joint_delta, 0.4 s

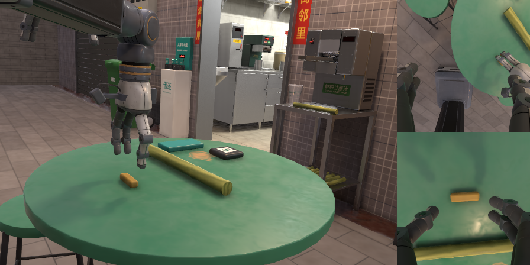R joints 11 83 156 2 -83 -56, 613 -270 786, 0 3 -100, 71 70 3, 73, tips 0 -46 145, 12 45 146, -12 45 147. L joints -23 103 263 0 -103 113, 665 -91 1009, 0 0 -100, 0 -100 0, 126, tips 0 75 145, 12 -74 147, -12 -74 147. Torso joints 595. Camera 6 -496 983, 96 14 -22, 16 -99 6

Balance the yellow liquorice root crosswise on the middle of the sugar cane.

R495463506500537503501t500500500i500500500m500501500
